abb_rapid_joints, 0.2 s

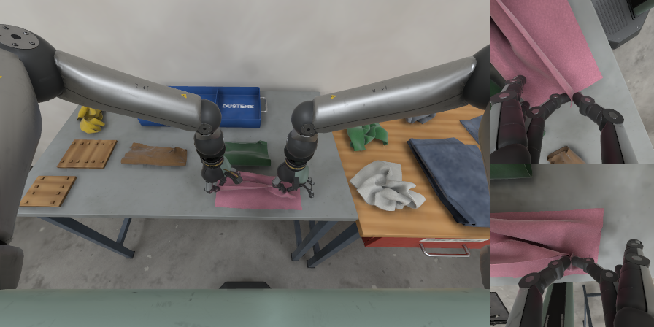R joints 100 26 -125 108 -59 0 -101, 468 -143 40, -1 -1 -100, 0 -100 1, 0, tips 0 -11 143, 23 88 141, 0 5 144, -23 78 145. L joints 100 18 -125 103 -56 3 135, 479 90 38, -1 0 -100, -79 62 1, 0, tips 0 9 144, 23 -77 146, 0 -7 146, -23 -78 145. Torso joints 809. Base. Head 0 54. Camera 129 0 665, 58 0 -82, 0 -100 0
T_ROB_R: MoveAbsJ [100.0,26.2,-125.3,108.0,-58.8,-0.1,-101.4], vmax, fine, tool0;
T_ROB_R: g_MoveTo 0.0;
T_ROB_R: Set_thumb [0.0,-11.3,143.5];
T_ROB_R: Set_index [23.0,87.6,141.0];
T_ROB_R: Set_middle [0.0,5.0,143.7];
T_ROB_R: Set_ring [-23.0,78.0,145.2];
T_ROB_L: MoveAbsJ [100.0,17.6,-125.5,102.9,-56.5,2.7,135.0], vmax, fine, tool0;
T_ROB_L: g_MoveTo 0.0;
T_ROB_L: Set_thumb [0.0,9.1,143.7];
T_ROB_L: Set_index [23.0,-77.4,145.5];
T_ROB_L: Set_middle [0.0,-7.2,145.8];
T_ROB_L: Set_ring [-23.0,-77.7,144.8];
Set_torso [808.6];
Set_base [0.0,0.0,0.0];
Set_head [0.0,54.4];

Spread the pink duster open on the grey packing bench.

T_ROB_R: MoveAbsJ [99.9,26.7,-125.2,109.6,-58.7,-1.3,-100.5], vmax, fine, tool0;
T_ROB_R: Set_thumb [0.0,0.2,138.3];
T_ROB_R: Set_index [23.0,89.2,140.3];
T_ROB_R: Set_middle [0.0,-10.6,135.7];
T_ROB_R: Set_ring [-23.0,78.2,145.2];
T_ROB_L: MoveAbsJ [100.0,18.0,-125.3,104.4,-56.6,1.8,135.8], vmax, fine, tool0;
T_ROB_L: Set_thumb [0.0,-2.5,138.5];
T_ROB_L: Set_index [23.0,-77.8,145.0];
T_ROB_L: Set_middle [0.0,13.6,134.8];
T_ROB_L: Set_ring [-23.0,-78.1,144.9];
Set_base [-0.1,0.0,0.0];
Set_head [-0.2,54.4];
